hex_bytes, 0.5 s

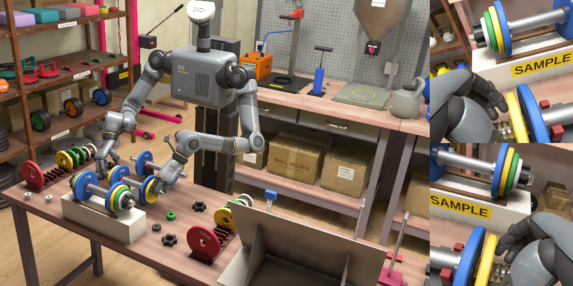R -383 876 1504, 34 92 -19, -62 7 -78, 36, tips 16 20 123, 26 73 125, 6 73 125, -13 40 66. L -182 873 1394, -34 92 20, 35 -7 94, 36, tips 17 -20 124, 26 -73 125, 6 -73 125, -13 -40 66. Base. Camera 972, 2 43 90, 100 -5 0

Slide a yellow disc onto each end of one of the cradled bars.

8477F97FE800800800A2C8068198058037E28008007ED80080080080083C8057F5800800800A247FD7EB8008018128008008177FF800800800800800800
